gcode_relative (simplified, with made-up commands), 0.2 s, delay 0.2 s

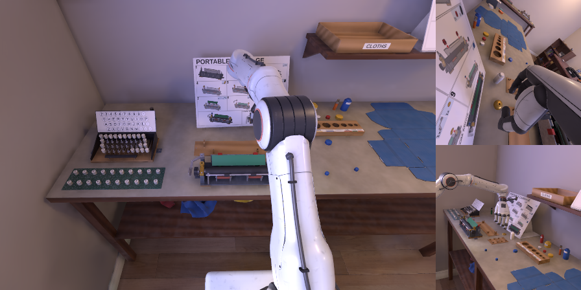R 705 -71 54, -1 1 -100, -36 -93 -1, 26, tips 24 34 155, 23 100 156, 9 62 105, -14 57 93, -30 55 85. Base. Camera 24 155 628, 71 -2 -71, -2 -100 0

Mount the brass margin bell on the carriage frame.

G91 G1 X-0.4 Y-0.3 Z-1.9 A-0.1 B-0.1 C0.2 S25.2
